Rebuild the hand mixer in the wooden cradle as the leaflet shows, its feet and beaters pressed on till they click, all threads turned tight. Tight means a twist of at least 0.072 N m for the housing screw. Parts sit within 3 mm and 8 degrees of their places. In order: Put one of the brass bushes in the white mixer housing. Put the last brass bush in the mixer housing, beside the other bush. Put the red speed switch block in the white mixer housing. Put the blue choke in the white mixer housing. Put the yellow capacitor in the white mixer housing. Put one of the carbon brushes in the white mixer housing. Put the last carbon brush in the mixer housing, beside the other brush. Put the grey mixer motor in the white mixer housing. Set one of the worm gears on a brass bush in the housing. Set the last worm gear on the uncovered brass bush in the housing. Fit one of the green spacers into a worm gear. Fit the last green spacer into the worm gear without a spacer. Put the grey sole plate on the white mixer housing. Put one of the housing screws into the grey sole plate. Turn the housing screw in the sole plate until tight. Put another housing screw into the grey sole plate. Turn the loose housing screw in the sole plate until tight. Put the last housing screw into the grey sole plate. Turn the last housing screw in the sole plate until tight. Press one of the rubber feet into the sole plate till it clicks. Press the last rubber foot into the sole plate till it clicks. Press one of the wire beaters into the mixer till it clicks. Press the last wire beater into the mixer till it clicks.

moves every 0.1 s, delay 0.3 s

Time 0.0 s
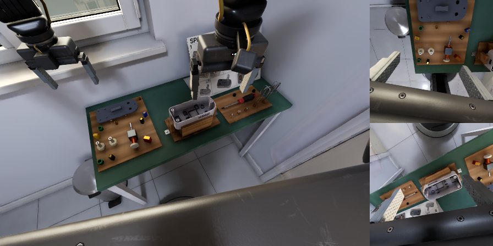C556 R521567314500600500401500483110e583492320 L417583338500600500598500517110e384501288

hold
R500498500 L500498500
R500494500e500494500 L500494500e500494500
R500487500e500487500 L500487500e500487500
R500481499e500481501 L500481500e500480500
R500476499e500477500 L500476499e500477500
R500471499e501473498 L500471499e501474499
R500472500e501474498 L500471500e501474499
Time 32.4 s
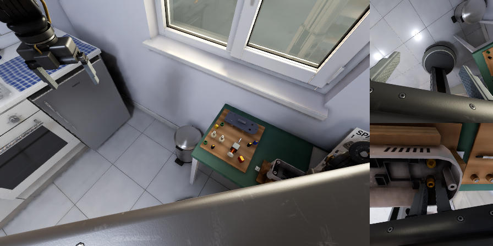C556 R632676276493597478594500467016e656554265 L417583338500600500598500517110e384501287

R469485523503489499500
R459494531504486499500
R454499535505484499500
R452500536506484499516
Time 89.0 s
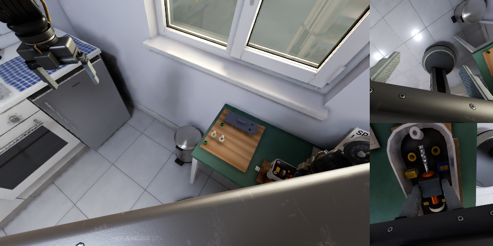C556 R623673289500600500444500417038e656555266 L417583338500600500598500517110e383501287

R471486525500482500500
R461496533500476500500
R457500536500472500488
R455500537500472500500
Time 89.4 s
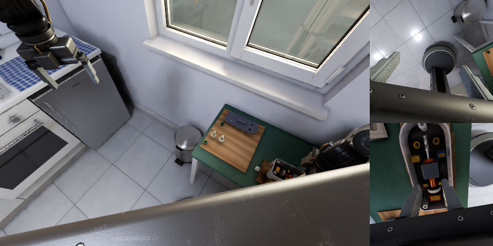C556 R617663294500600500456500410038e656554267 L417583338500600500598500517110e384501288

R456500536500472500500
R455500536500472500500e470515556
R456499536500472500500e466510555
R456499536500472499500e464509552
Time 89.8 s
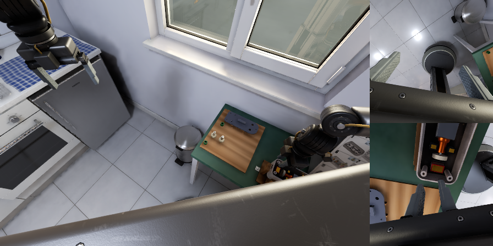C556 R600663308500600500492500400026e649562286 L417583338500600500598500517110e384501287

R456500536500472499500e462509548
R455500536500472500500
R456500536500472500500
R456500535500472500500
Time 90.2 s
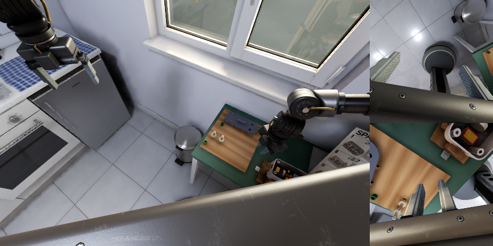C556 R583663322500600500530500405026e635566307 L417583338500600500598500517110e384501287

R456501535500472500500
R458507534500473500500
R462517532500476500500
R471529524500482500500
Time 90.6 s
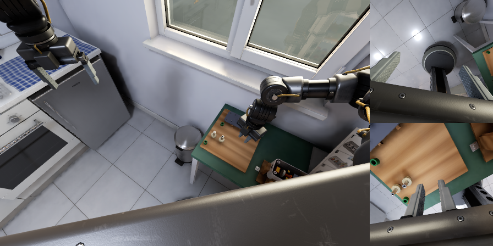C556 R566663336500600500564500423026e618568322 L417583338500600500598500517110e384501288

R482537515501489500500
R492535506501495501500e485518502
R498527501501498501500
R501514500
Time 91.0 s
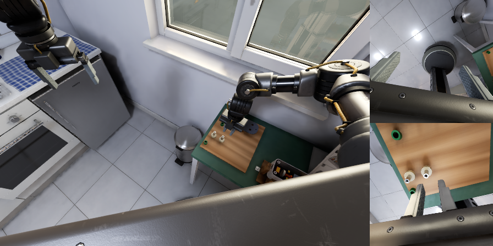C556 R554673346500600499582499442026e604575329 L417583338500600500598500517110e384501287

hold
R501501500
hold
hold
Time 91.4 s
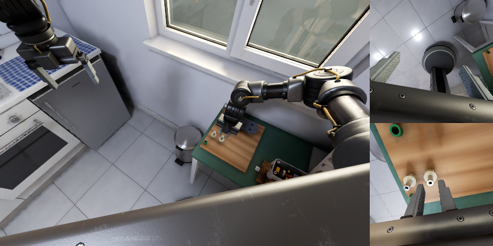C556 R553680347500600500583500444026e601578329 L417583338500600500598500517110e383501288

R499504500
R498509500
R498516500
R498520500
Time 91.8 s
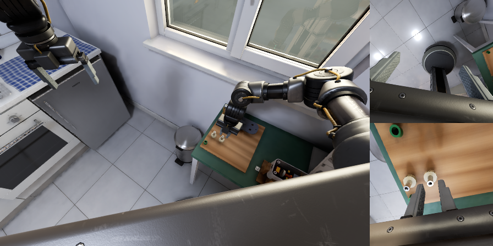C556 R553681347500600500583500444026e602578329 L417583338500600500598500517110e384501287

R500517500
R500512500
R500505500
hold
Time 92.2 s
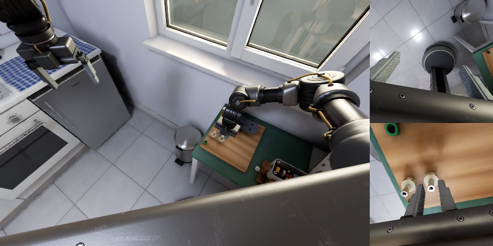C556 R552687347500600500583500444026e599583329 L417583338500600500598500517110e384501287

hold
R500500500500500500474
hold
hold
hold
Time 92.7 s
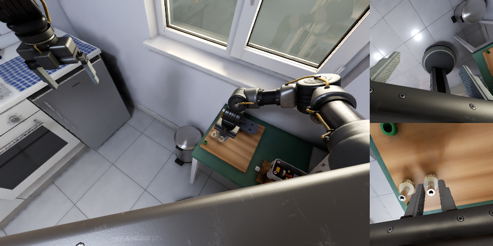C556 R552689347500600500583500444026e599584329 L417583338500600500598500517110e384501288

hold
hold
R500488500
R500474500
R500451500
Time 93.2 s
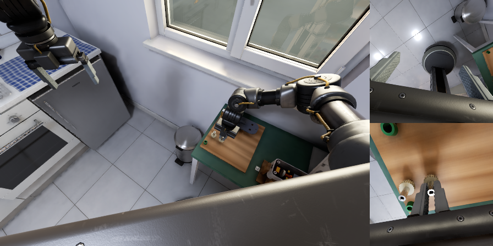C556 R552689347500600500583500444011e599584329 L417583338500600500598500517110e384501287

R501436499
R507432495e520458502
R516443488e523462497
R532462477
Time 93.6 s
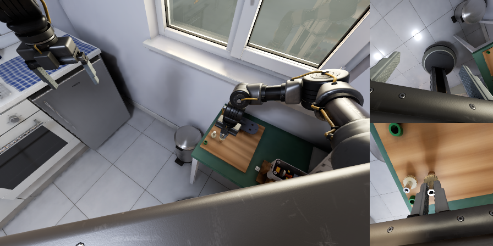C556 R552676347499600500583501444011e604574329 L417583338500600500598500517110e384501287

R546480467
R556493460
R560498457
R560500456
